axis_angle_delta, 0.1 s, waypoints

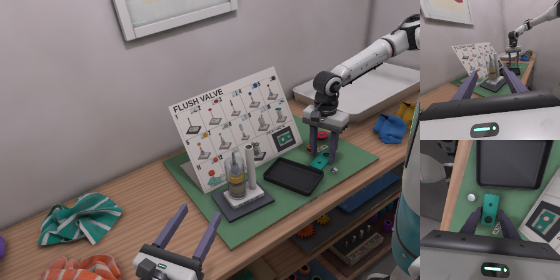R 364 -300 38, -1 0 -100, 98 -21 -1, 53. L 502 191 177, 15 -99 0, -99 -15 0, 75. Base. Camera 162 523 682, 53 -65 -55, -83 -54 -15

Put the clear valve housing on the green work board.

right position: 0.0 0.0 3.0; rotation: -0.29 -0.31 -0.91 0.7; gripper: 6.9
left position: -0.1 0.1 -0.1; rotation: 0.99 -0.10 -0.08 0.3
base: 0.0 0.0 0.0
